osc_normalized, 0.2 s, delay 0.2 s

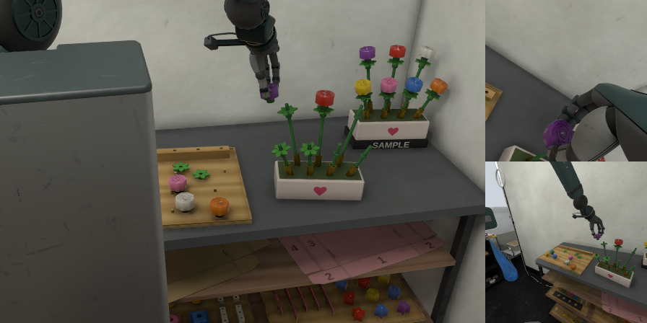R 529 -418 252, -4 -18 -98, 87 -50 6, 33, tips 15 22 124, 24 70 125, 6 70 125. Base. Camera -433 -96 669, 83 -23 -51, -26 -97 2

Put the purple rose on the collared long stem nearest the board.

[-0.004, -0.022, -0.031, -0.006, -0.004, -0.011, 0.62, 0.000, 0.000, 0.000, 0.000, 0.000, 0.000, 0.000, 0.000, 0.000, 0.000, 0.000, 0.000]
